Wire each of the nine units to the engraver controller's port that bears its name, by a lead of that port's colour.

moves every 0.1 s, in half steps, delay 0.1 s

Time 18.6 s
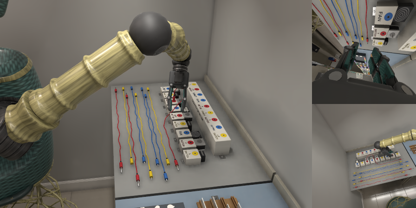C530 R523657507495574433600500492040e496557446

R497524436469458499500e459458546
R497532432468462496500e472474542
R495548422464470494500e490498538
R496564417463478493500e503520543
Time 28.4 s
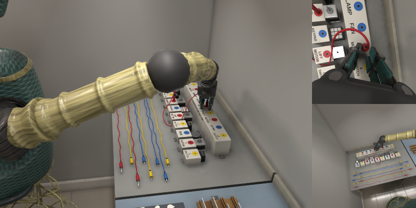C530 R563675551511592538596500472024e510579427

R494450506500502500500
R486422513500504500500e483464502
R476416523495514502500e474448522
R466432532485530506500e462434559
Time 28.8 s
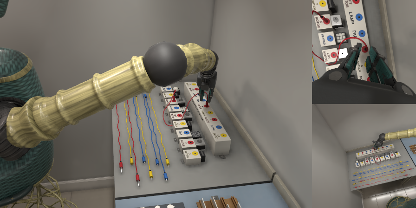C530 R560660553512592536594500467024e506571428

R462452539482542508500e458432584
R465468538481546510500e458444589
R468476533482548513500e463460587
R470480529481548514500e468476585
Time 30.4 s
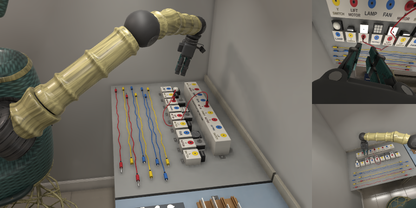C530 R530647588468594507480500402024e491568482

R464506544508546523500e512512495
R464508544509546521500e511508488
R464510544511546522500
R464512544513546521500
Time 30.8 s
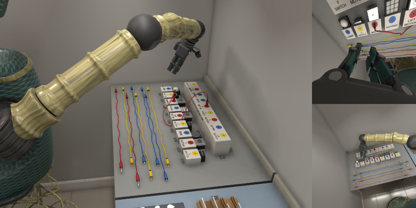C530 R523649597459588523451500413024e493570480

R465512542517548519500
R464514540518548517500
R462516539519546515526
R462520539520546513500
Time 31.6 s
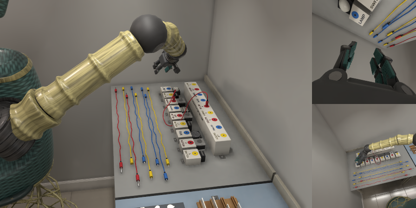C530 R506658615473565571406500465050e497569469

R454546538530536508500
R457550536528524504500
R458554534526516503500
R459564532524510502500
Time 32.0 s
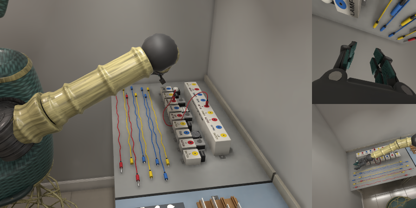C530 R496670624487547588401499485050e507588466

R465580531521504500500
R474576522513500501500
R485558510507500499500
R495530502
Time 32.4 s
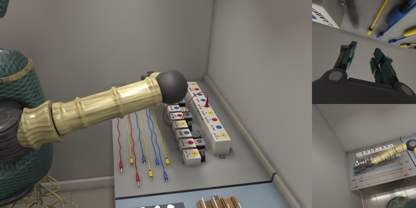C530 R491685628487539591401500486050e514614466

R497512498
hold
hold
hold
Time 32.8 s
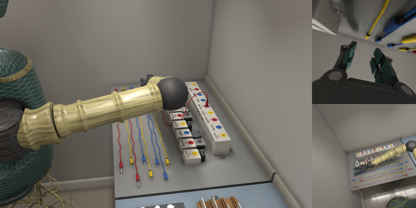C530 R491685628488539591401500486050e515617465

R501508507500500500470
R502518513500498500500
R502530513
R501536510
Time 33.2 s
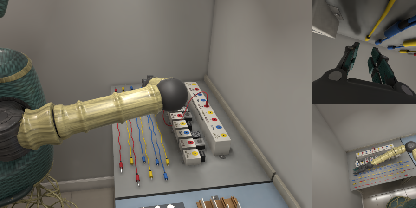C530 R492689630487539591401500485020e515620467

R498530503
R499518502
R500512500
R500510500500500500480
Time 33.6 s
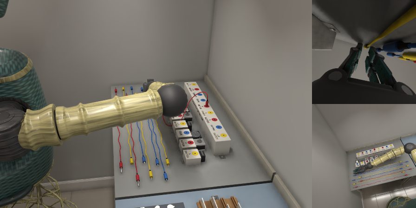C530 R492694630487539591401500485020e515626468

hold
hold
hold
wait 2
Re498490503
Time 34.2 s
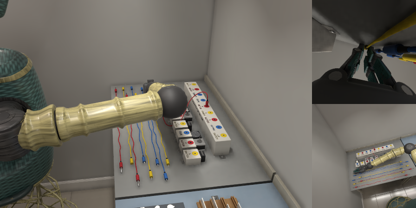C530 R492694630487539591401501485012e515626468

hold
Re498488503
Re497488510
hold
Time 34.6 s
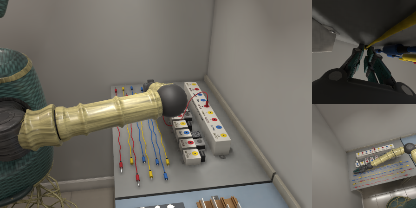C530 R492694630487539591401501485012e515624469

Re497488505
Re497488505
Re496484507
R498494499499498502500
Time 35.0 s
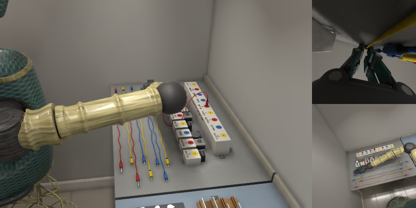C530 R492694630487539591401501485012e514622470

R500480500499496502500
R503458499500484500500
R506440497500468500500e517572457
R514434492498456499500
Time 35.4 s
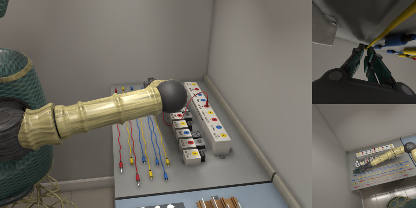C530 R492688630479539589403500477012e516627465

R523432488495452497500
R518432487483458493500
R517430486470470483500e487410536
R514436487461480476500e476374546
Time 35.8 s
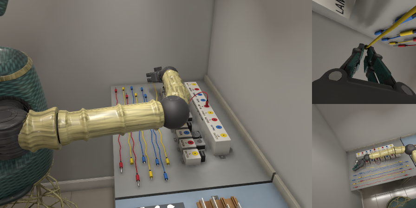C530 R496672627454552572416500446012e515626467

R516446488458484472500
R518454487457484469500
R517462486458486468500
R516466484459486466500e447406562
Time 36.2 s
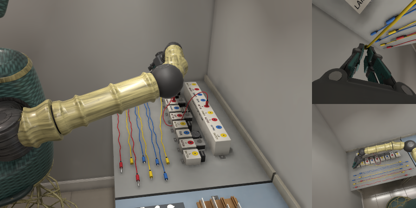C530 R500663625460576551422500438012e507600478

R518472480459486466500
R521480479459486466500
R521484479462486465500
R521488479464486462500e442448559
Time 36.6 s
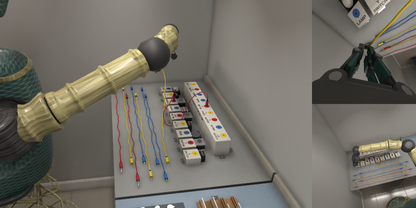C530 R504657620480596520429500429012e495585491

R522494478464486462500e441456557
R522502478464486462500e439462556
R520508477465486460500e443468553
R523514476466486458500e445474545
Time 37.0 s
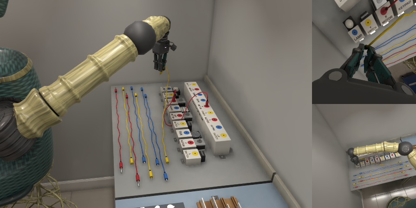C530 R509657615507600494437500422012e483577502

R526522473469484457500e449478543
R533540473477484467500e470492529
R539560471487484479500e499510511
R535562478492490489500
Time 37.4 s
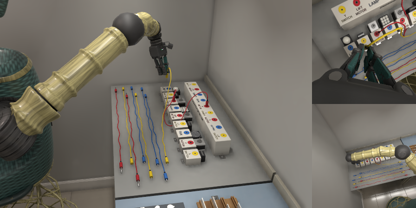C530 R514664610530593481445500416012e478576508

R522546489497496496500
R507524499
hold
hold
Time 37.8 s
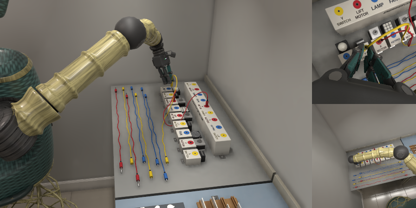C530 R519673608534592480448500415012e478579509

hold
hold
R497510501
R497522501
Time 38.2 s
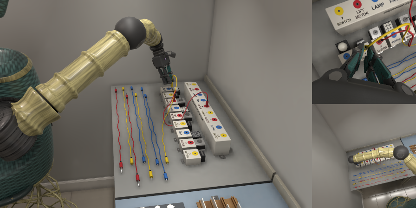C530 R519673608533592480448500415012e478579509

R498534499501500498500
R498536499
R498530499e506516506
R500520500e507514504
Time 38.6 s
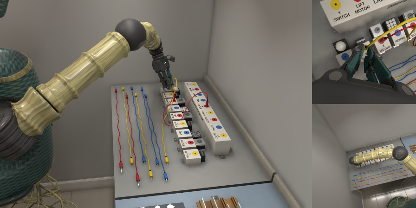C530 R518680608534592480448501415012e479582510

R500516500e506512501
R500516500
R498518499
R498524499
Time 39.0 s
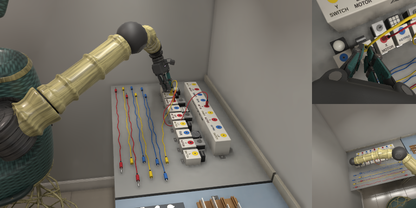C530 R518683608534592480448501415012e480584511

R500528500
R500528500499500502500
R500526500
hold
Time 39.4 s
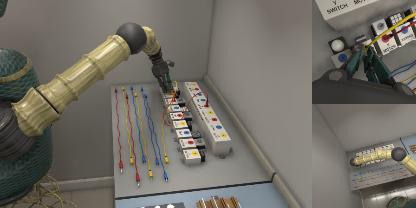C530 R518686608536591480448501415012e479585512

hold
R500518500
R500510500
R500500500
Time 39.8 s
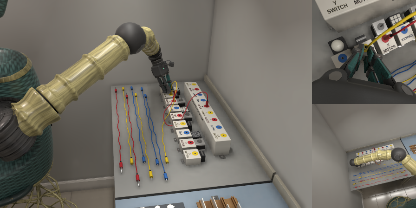C530 R518686608536591479448501415012e479585512

R500498500
hold
hold
R500498500500500500512
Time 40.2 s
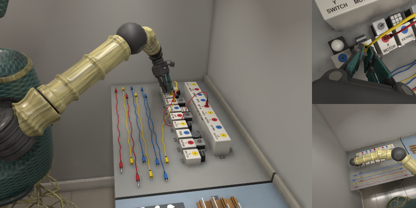C530 R518686608534592480448501415012e479585511

hold
hold
hold
R498492499
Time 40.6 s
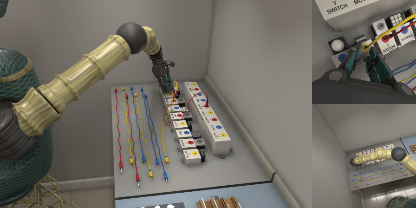C530 R518685608534592480448501415024e479584511

R498478499e502490492
R499450490e502472480
R499422477500498500500e502448464
R496412461503488506500e513434436
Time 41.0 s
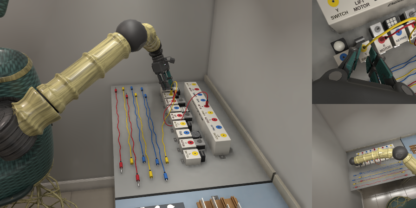C530 R518673605534592481450501414024e480578507

R493424446507472516500e534436402
R494444437509460521500e551454384
R497460439509454525500e558476383
R498470442506454526500e560498392
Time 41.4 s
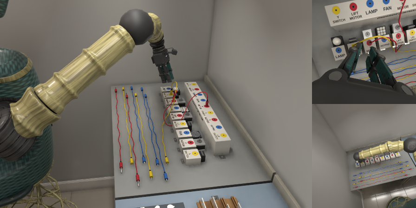C530 R517661592523597496478501403024e489567484

R497478443503456527500e558516400
R497482439501456530500
R499482436499454531500
R500484434497454530500
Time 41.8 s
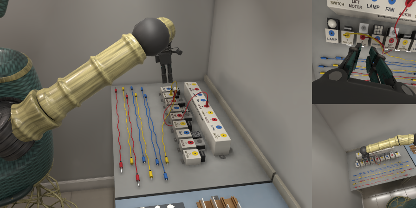C530 R517657581506600501507500400024e500571464

R499488431495456529500e540540433
R499490428493456528500e535542442
R501492425489454528500e528538454
R499492424487454527500e522532464
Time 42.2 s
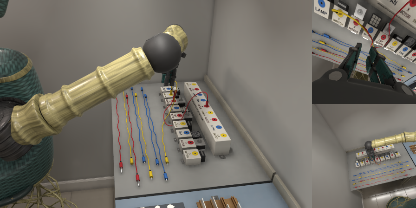C530 R517654565486599495540501408024e507578451

R499496424485456526500e518528471
R500500422482456524500e513524480
R501502420480454523500e510520485
R499504419478454522500e507514488
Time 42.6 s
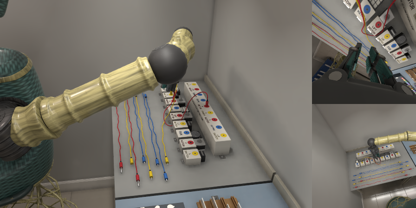C530 R517653548474594476568500427024e510583444

R497506418478454520500e496488495
R497508418474454518500e484464505
R498508421473454515500e476450514
R497514423473454512526e469442519
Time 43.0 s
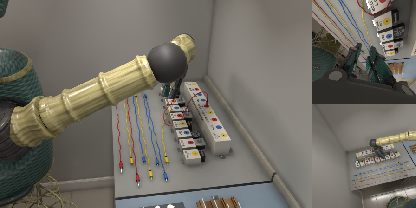C530 R517654530475584452589500454024e508577444

R497516423474454510500e464438523
R495518422472454510500e460436530
R494520424469456506500e456436537
R493526423469456503500e447434550
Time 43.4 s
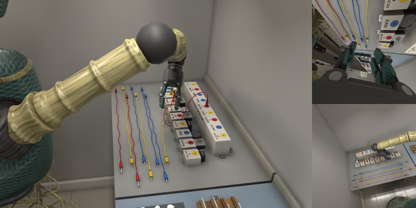C530 R516658513490571430599500486050e499564449

R492534420465458501500e437432568
R490546415463466500500e427438594
R490560407463476497500e448470594
R493574414465484497500e486514570
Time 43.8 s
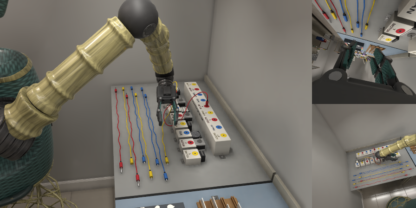C530 R514668495509550414599500511050e487552465

R495588431476492498500e519546547
R497582455488498498500e526552531
R496558479e519540520
R496530495498500499500e510522510
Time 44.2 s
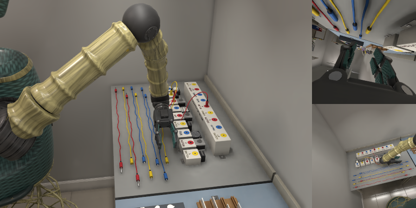C530 R513685484513539409599500514050e491562473

R498512499
hold
hold
hold
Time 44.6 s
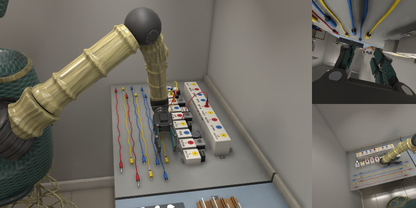C530 R513686484513539409599500514050e491563473

hold
R501512489502502501470
R504524481502504501500
R503532483
R502532492500502500500
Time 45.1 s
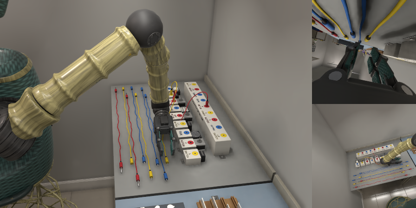C530 R514692481511539409599500512020e493565473

R504522500
R508510502
R503504504
R493504508e504506500
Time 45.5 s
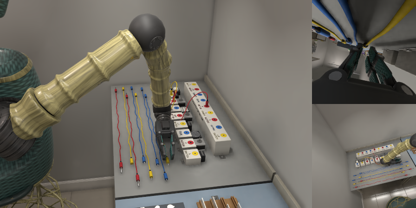C530 R515694481511539409599500512020e494568474

R492506510
R499508506500500500480
R501506503
hold
